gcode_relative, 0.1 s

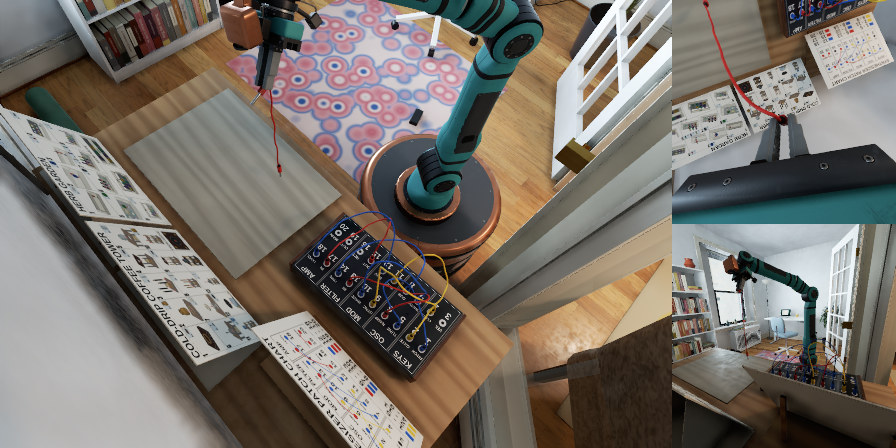R 575 -311 494, 60 18 -78, 7 96 28, 12. Base. Camera 1005 149 1113, -39 -23 -89, -60 79 6

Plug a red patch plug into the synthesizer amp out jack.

G91 G1 X8.0 Y-19.2 Z-0.6 A-2.6 B-0.6 C4.5 S0.3
